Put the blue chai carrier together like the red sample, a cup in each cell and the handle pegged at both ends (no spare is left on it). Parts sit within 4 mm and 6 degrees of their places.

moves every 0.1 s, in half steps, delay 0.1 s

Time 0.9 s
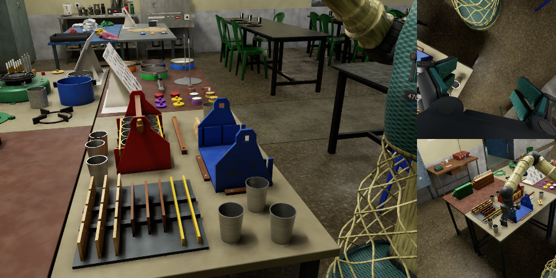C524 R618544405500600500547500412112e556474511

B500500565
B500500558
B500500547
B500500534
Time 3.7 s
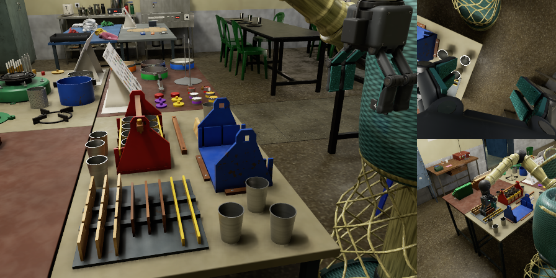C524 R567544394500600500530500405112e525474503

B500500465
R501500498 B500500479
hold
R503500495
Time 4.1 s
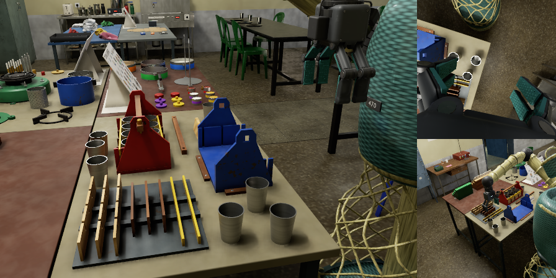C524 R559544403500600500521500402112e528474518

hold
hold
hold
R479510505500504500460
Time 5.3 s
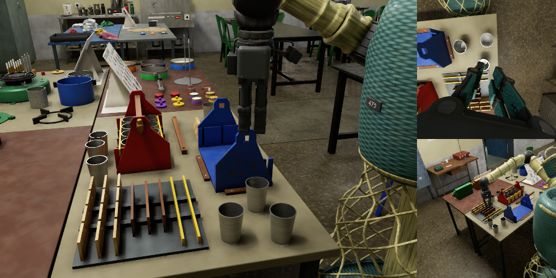C524 R523562411501600501479501402022e521483529

R393550526499554502500
R393550524499554502500
R393550524500554500500
R393550524500554500500e490522500
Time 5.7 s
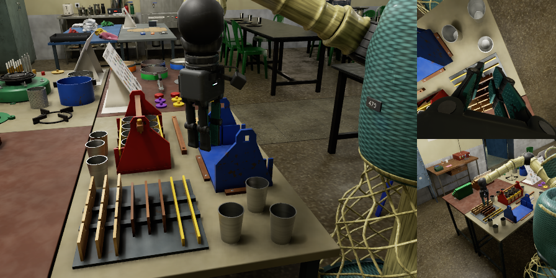C524 R499573417501600500442501419022e518489533

R393552524500554502500
R395550525501550504500
R393550524500548502500
R393550524499544502500
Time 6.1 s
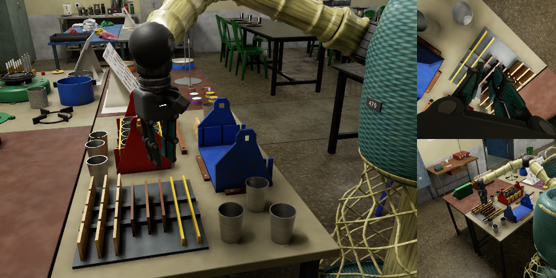C524 R475585423501600501415501448022e515496532

R395552523499538502500
R403550523500532502500
R416548518500526502500
R445542511500516502500
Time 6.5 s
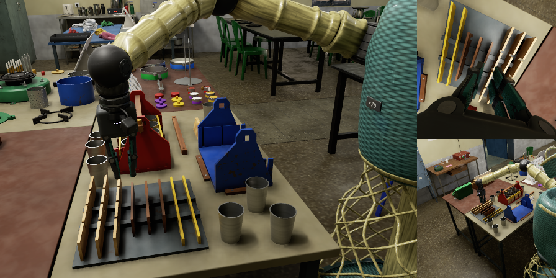C524 R453596428501600500404501473022e511506529

R472532505500508502500
R490516500
R498504499
hold
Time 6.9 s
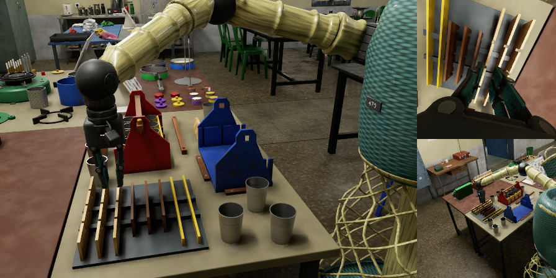C524 R447602429501600501402501479022e510512527

hold
R502520500500500502500
R502542500
R504562499
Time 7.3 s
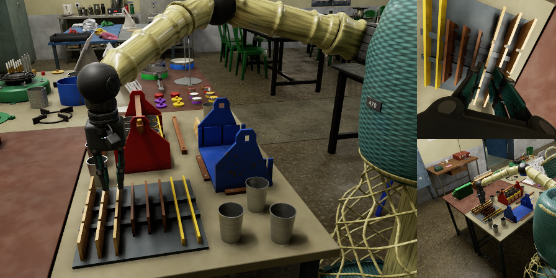C524 R447605429500600501402500479022e509513527

R502570501
R502558501
R502538500
R501516498
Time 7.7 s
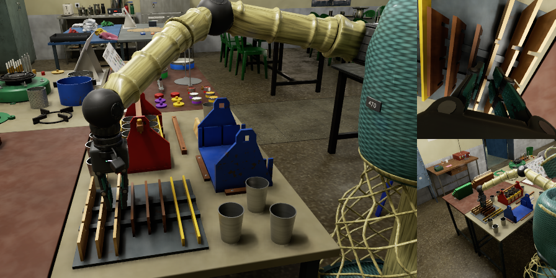C524 R447619429500600501402500479022e508520525

R500504500
hold
hold
R502500500502500500478
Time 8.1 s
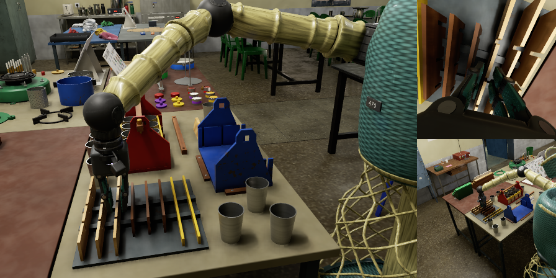C524 R447620429500600501402500479022e508521525

hold
hold
hold
R500496500
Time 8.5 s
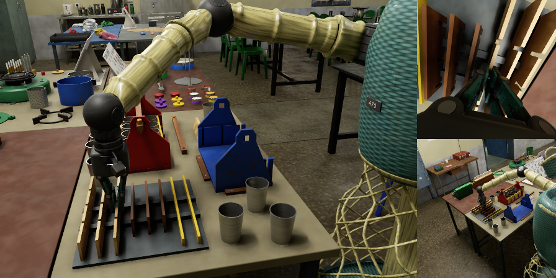C524 R448620429500600502402501479005e508521525

R500478500
R500456500e507468504
R502426501
R505402503
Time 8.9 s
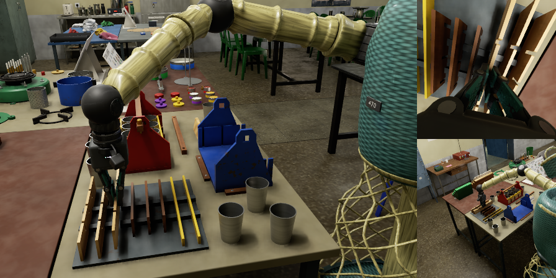C524 R447613430500600501402500479005e508518525

R511388510500500500500
R517384519
R526388533
R537394544
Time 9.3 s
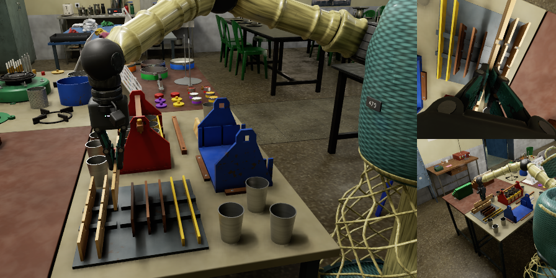C524 R450589433499600501402500479005e512505531

R549408556
R560424568
R569442580
R573458587e537454602
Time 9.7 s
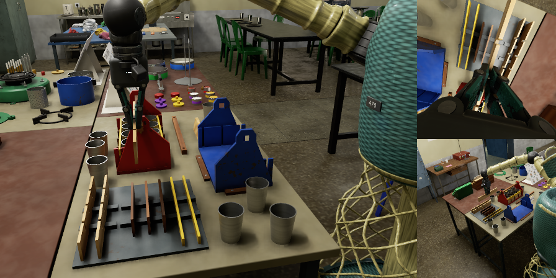C524 R462570446499600501402499479005e517491547

R576478593e539464604
R578490592
R578500592
R578508594
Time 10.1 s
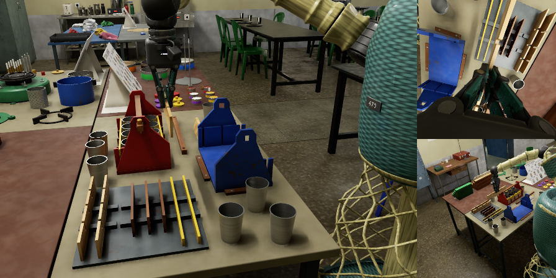C524 R478565466499600501402499479005e526482570

R578520594500500498500
R575530591
R570548584
R563566575
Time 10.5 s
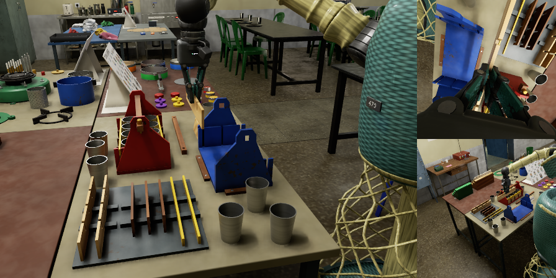C524 R495571486499600500402499479005e536482593

R549580556
R531582536
R514568517
R506546507
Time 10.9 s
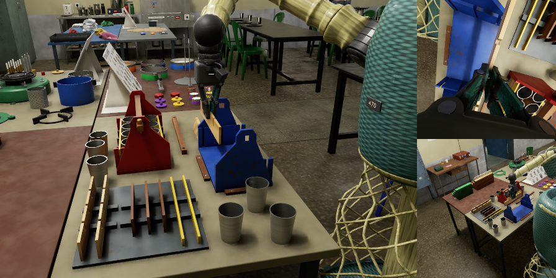C524 R504587497500600500402500479005e539489605

R504522501
hold
hold
hold
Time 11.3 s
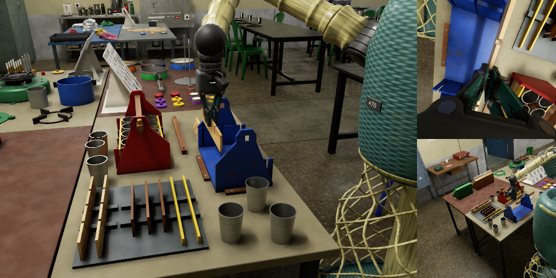C524 R505592498500600501402500479005e538491605

R500500498
hold
R500504498498500499500
R499510496496500499500
R498514499496500499500
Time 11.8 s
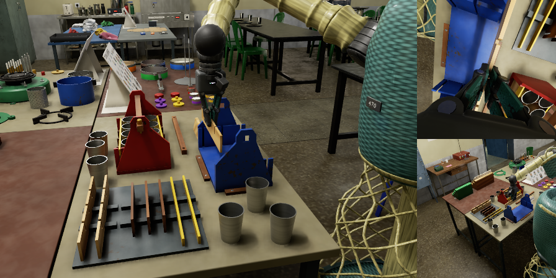C524 R505592497500600500402500479005e538492605

R499510502
R501514504
R504526501504500501500
R505530497
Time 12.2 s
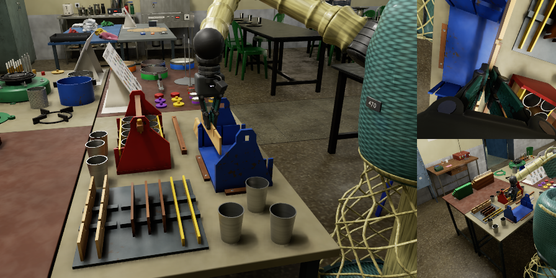C524 R504595498501600498402500479005e537494606

R503522497504500501500
R502512500
R502506500
R500504498
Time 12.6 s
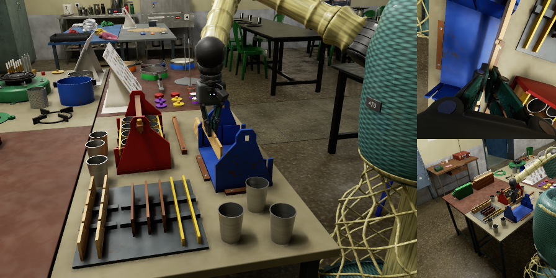C524 R505600498500600501402500479005e535494603

R497502497
R496502499
R496502499
R498508499
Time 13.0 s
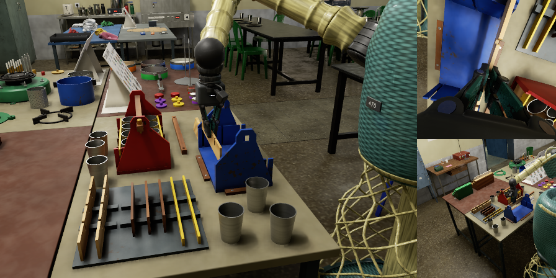C524 R504601497500600501402500479005e535495603

R500522498
R500540500
R500556502
R500560502
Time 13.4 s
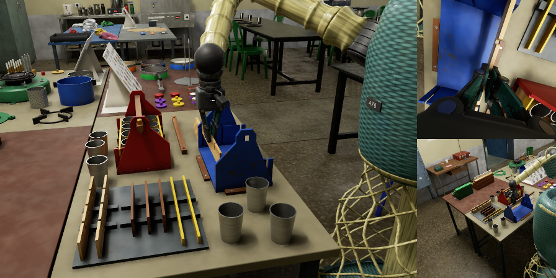C524 R504606497500600501402500479005e533497602

R500554500
R499540502
R499524502
R500512502e497512505
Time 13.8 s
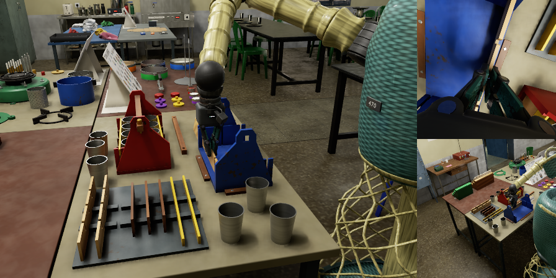C524 R504618497500600501402500479005e530501599

hold
hold
hold
R500500500500500500500
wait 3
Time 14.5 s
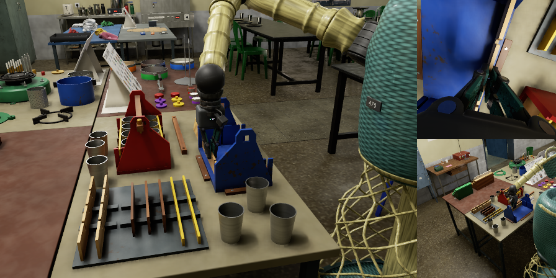C524 R504619498500600501402500479005e529503599

R500500500500500500516
hold
hold
hold
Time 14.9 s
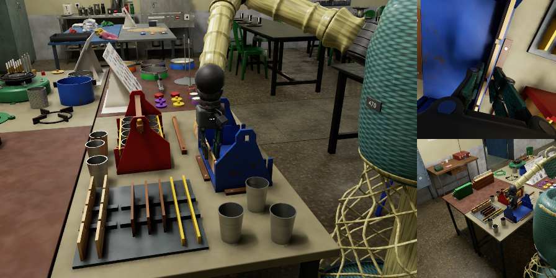C524 R504619498500600501402500479022e529503599

R502492500
R500472500
R500446500
R499418496
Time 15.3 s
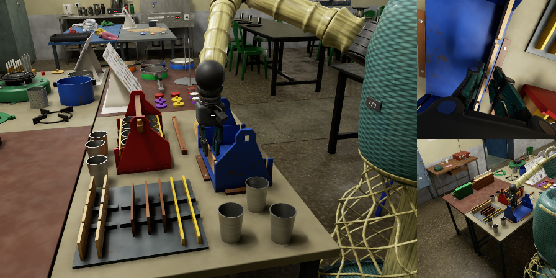C524 R504615498500600501402500479022e530501600

R485414479
R452444446
R422478416
R413496404
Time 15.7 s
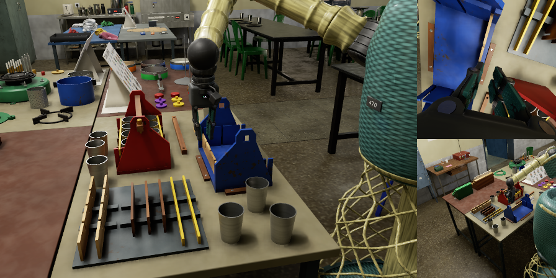C524 R497600490500600501402500479022e531494597

R415500405
R416500409
R414500408
R413502406
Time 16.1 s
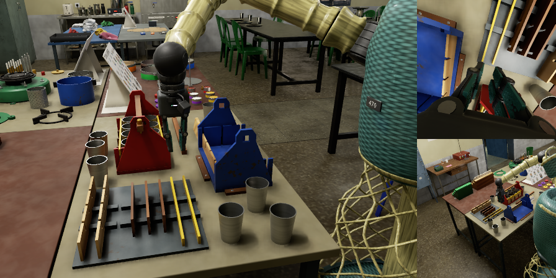C524 R478600470501600502402501479022e521496575

R415502405
R416500407
R414502408
R414506408
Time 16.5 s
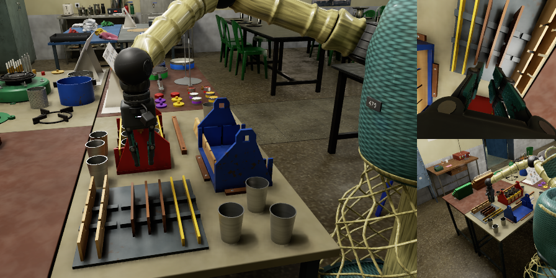C524 R459600449501600502402501479022e513503552

R419516411
R427530421
R442542438
R467544465
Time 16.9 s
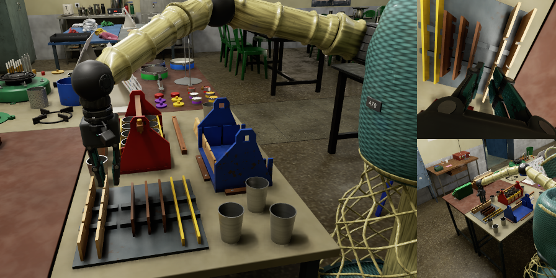C524 R442604431501600502402502479022e509514528

R486534485
R495516497
hold
hold
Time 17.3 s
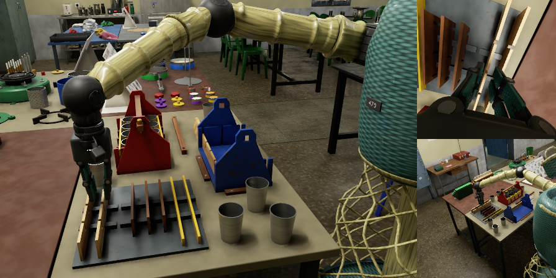C524 R439610428500600501402501479022e508521520

hold
R500522500
R500542500
R500546500
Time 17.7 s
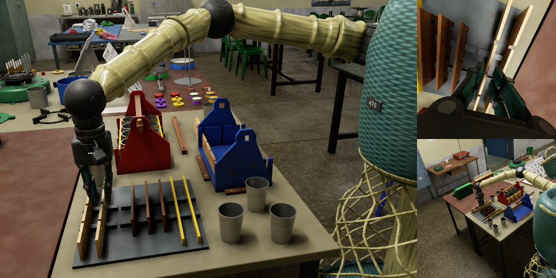C524 R439613427500600501402500479022e508522520

R500534500
R502520500
hold
hold
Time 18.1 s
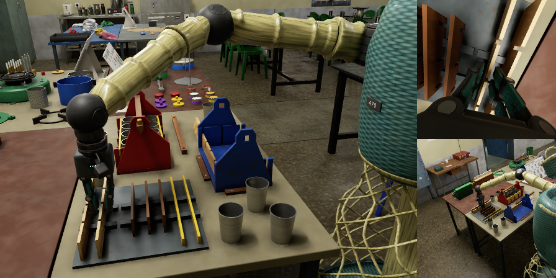C524 R439620427500600501402500479022e508526519

hold
R500498500500500500478
hold
hold
hold
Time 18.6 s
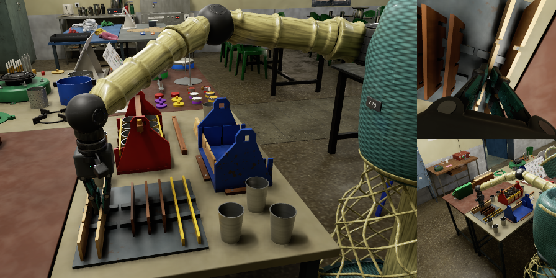C524 R439620427500600501402500479005e508526519

R500488500
R500468500
R502440501
R507412504
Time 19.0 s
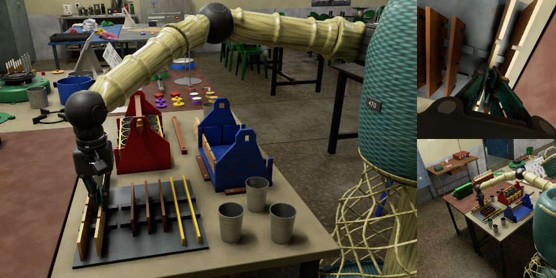C524 R439617427500600501402500479005e508525520

R513392509
R524384521
R537390534e517420553
R552400547
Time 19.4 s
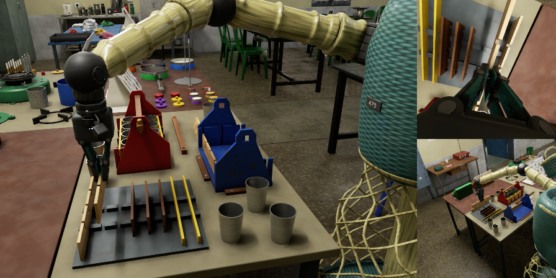C524 R442595430499600501402499479005e510512526

R567416558
R576432568
R582448575
R587464578
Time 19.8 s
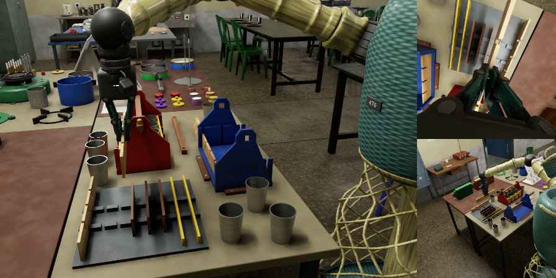C524 R456576442499600501402499479005e515495544

R592476581
R592486583
R592492583
R592498585
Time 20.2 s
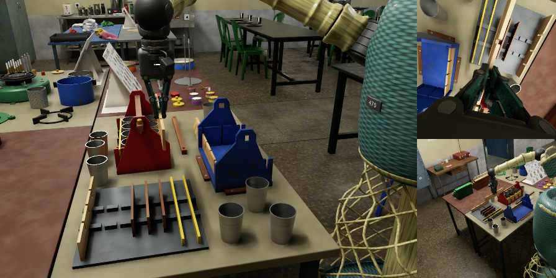C524 R475570460498600501402499479005e523486567

R594502584
R594500582
R592500583
R592502583
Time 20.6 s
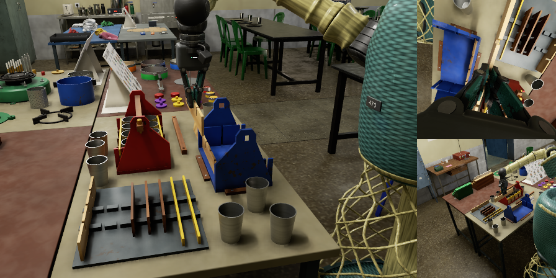C524 R496570478499600501402499479005e533483589

R589502579
R583502572
R565508558
R542518537
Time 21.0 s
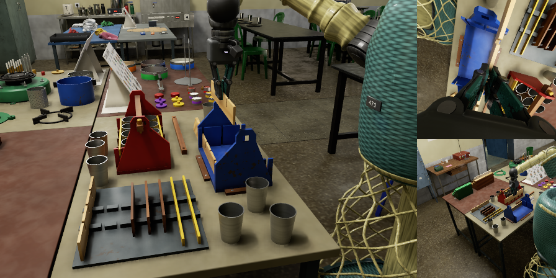C524 R515570496499600501402499479005e545484609

R521518518
R507510504
hold
R502500500
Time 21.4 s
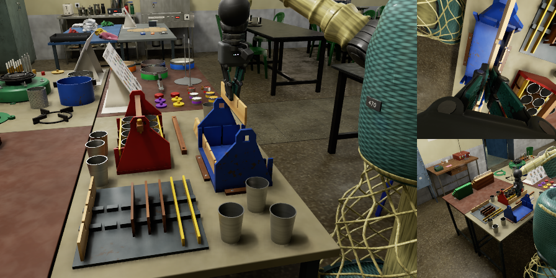C524 R521573501500600501402500479005e548486614

hold
R500504500498500499500
R500512500496500499500
R499514502494500499500
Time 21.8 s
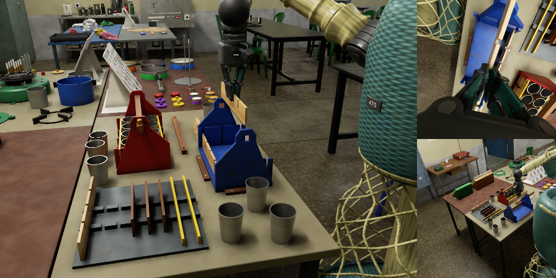C524 R521573501500600501402500479005e548487614

R499510504
R501518504500500500500
R502538500504500501500
R501564498506500501500
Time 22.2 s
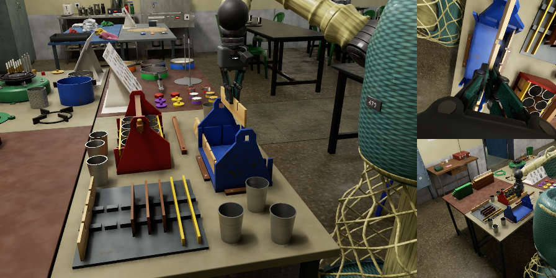C524 R521577502500600498402500479005e548489616

R501586498
R502586500
R502568501500500502500
R502544501
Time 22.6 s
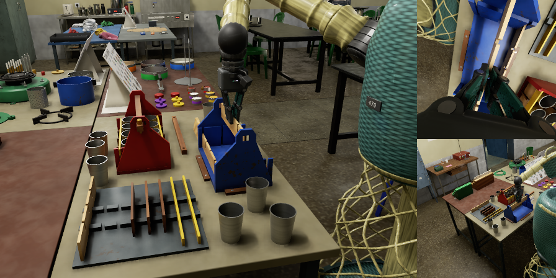C524 R521594501501600501402501479005e542493612

R502524500
R502512500
R501506498
R500506498
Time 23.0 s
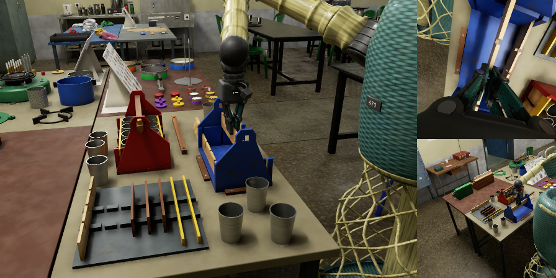C524 R522600501500600501402500479005e539495610

R498506499
R496504499
R494502499
R496510499
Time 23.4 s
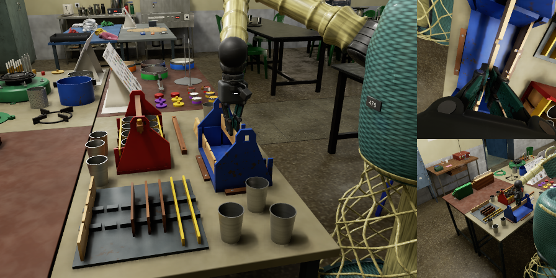C524 R521601501500600500402500479005e539496611

R500522500
R502538500
R502554500e481528490
R500560502e479536491
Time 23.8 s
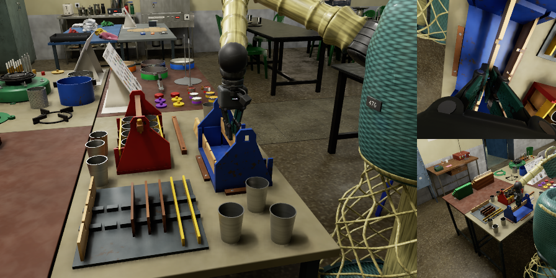C524 R521606501500600501402500479005e537497608

R500554502
R500540502
R500524502
R499510502
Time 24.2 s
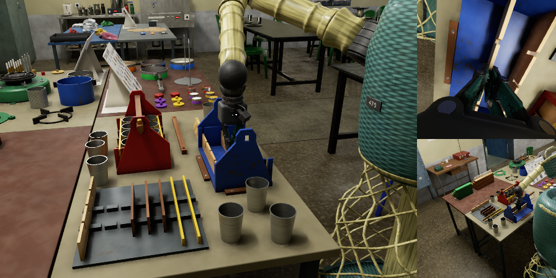C524 R521618501500600501402500479005e533503606

R499504502
hold
hold
R500500500
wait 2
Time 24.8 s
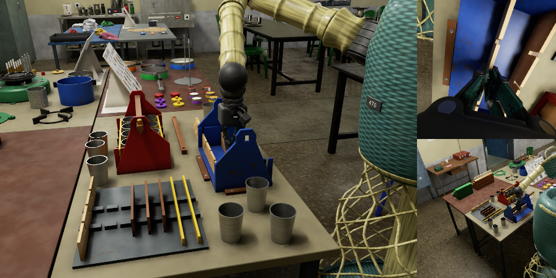C524 R521619501500600501402500479005e533504606

hold
hold
hold
hold
hold
R500500500500500500516
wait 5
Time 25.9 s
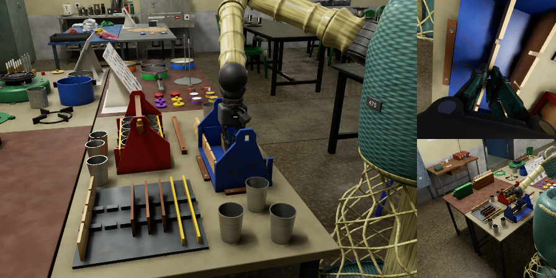C524 R521619501500600501402500479019e533504606

R501494498
R500478500
R499458502
R500428500
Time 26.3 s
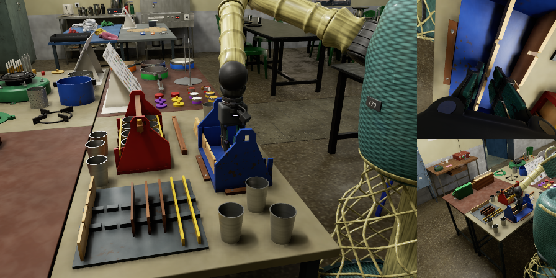C524 R521617501500600501402500479022e533503607

R492414492
R458436463
R424468434
R409490421e451498417
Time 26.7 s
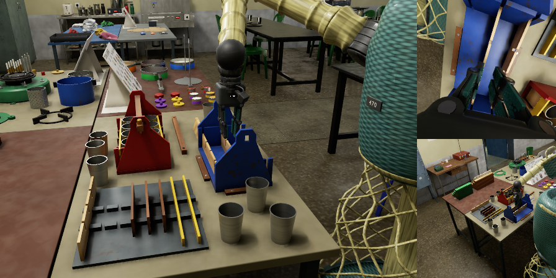C524 R517601498499600501402499479022e537495606

R408498419e449508416
R409500423
R407500422
R407502420
